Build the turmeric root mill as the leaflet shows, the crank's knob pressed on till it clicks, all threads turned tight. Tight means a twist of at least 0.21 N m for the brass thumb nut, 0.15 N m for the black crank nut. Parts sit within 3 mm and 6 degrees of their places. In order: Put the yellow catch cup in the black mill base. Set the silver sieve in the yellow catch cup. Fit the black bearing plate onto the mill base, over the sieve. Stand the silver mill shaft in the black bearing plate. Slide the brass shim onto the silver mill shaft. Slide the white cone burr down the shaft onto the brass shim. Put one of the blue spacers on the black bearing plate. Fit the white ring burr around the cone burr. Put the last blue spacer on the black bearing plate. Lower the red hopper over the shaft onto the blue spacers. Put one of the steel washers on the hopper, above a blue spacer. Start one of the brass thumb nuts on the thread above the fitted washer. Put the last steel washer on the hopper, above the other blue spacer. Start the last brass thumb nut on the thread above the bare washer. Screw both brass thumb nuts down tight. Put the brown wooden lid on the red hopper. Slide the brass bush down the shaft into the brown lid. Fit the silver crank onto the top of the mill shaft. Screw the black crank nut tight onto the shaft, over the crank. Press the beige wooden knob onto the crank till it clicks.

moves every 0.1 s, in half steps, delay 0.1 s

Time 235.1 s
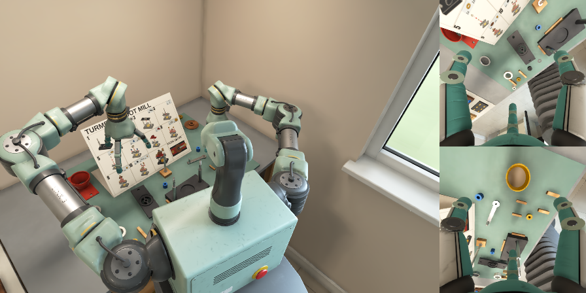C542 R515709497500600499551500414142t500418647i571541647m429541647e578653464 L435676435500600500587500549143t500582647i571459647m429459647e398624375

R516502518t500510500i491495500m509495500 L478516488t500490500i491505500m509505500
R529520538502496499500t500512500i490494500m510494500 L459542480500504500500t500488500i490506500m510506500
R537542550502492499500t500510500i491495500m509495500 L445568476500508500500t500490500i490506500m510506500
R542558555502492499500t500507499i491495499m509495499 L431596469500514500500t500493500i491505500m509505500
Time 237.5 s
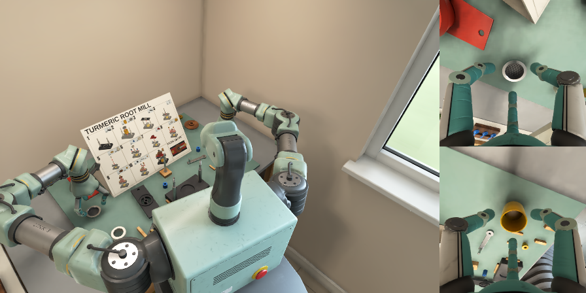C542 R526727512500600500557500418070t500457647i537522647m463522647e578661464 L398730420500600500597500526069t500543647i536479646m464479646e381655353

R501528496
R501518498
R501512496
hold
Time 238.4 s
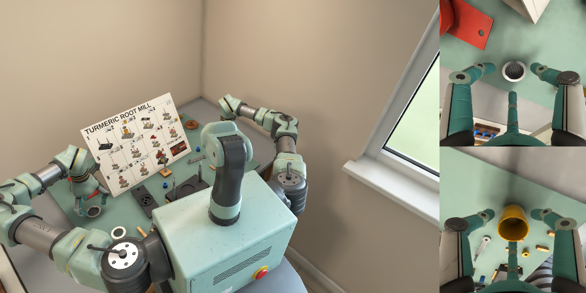C542 R527732512500600500557500418070t500457647i537522647m463522647e577664463 L398730420500600500597500526069t500543647i536479646m464479646e381655353

Rt500505500
Rt500505500i495497500m505497500
Rt500505500i495497500m505497500
Rt500505500i495497500m505497500
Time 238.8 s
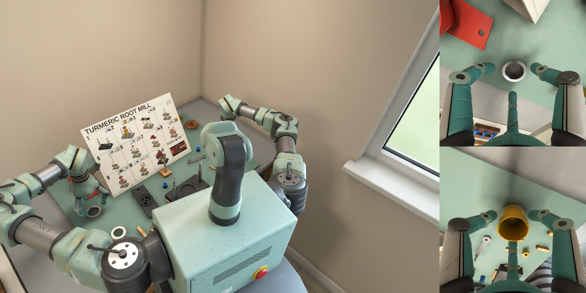C542 R527732512500600500557500418060t500462647i533519647m467519647e577664463 L398730420500600500597500526069t500543647i536479646m464479646e381655353

Rt500505500i495497500m505497500
Rt500505500i495497500m505497500
Rt500505500i499500500m501500500
Rt500503499i495498498m505497498
Rt500506498i490494496m511494496
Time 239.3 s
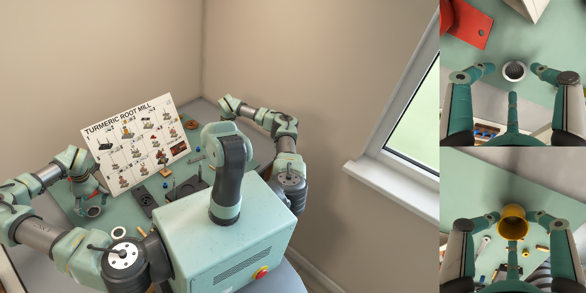C542 R527732512500600500557500418051t500467647i530517647m470517647e577664463 L398730420500600500597500526069t500543647i536479646m464479646e381655353

Rt500510496i484491494m516491494
hold
R501494496
R499482496t500510497
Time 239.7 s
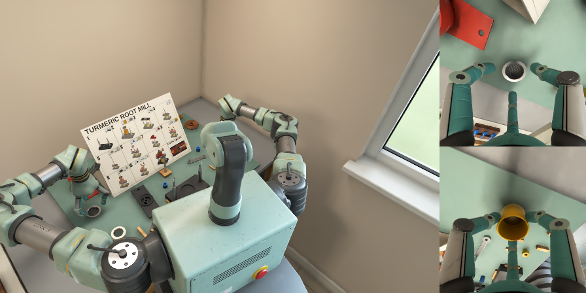C542 R527732512500600500557500418049t500468646i528516646m471516646e577664463 L398730420500600500597500526069t500543647i536479646m464479646e381655353

R498464492
R487444477
R475428455
R457416429500496500500 L501498498
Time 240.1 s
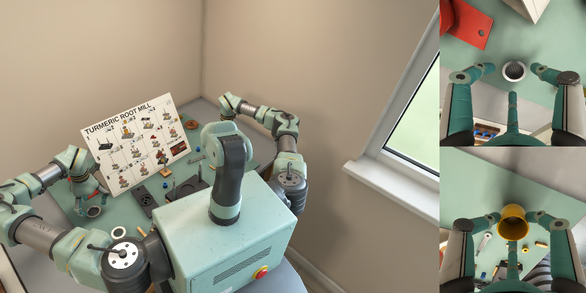C542 R526728511500600500557500418049t500468646i528516646m471516646e578662463 L398730420500600500597500526069t500543647i536479646m464479646e381655353

R446410409500492500500
R438408397500488500500
R432410392500488500500
R432412390498488501500
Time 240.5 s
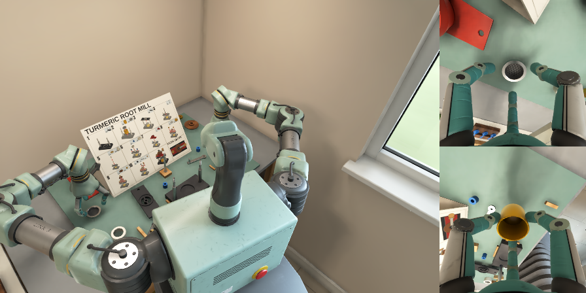C542 R518713497500600500560500420049t500468646i528516646m471516646e580655464 L398730420500600500597500526069t500543647i536479646m464479646e381655354

R432414390498490501500
R434414390498490501500
R431418388500488500500
R430430383500486500500
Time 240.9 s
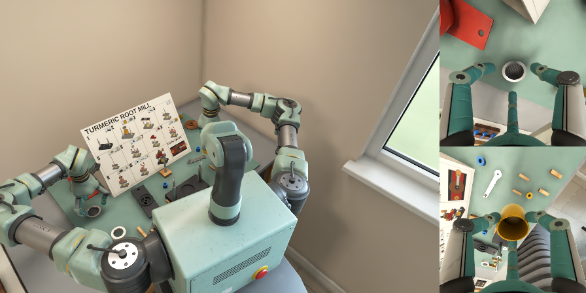C542 R506698478500600500565500424049t500468646i528516646m471516646e575647465 L398730420500600500597500526069t500543647i536479646m464479646e381655354

R427452379500484500500
R431502386498488501500
R439552401498492501500
R457600429
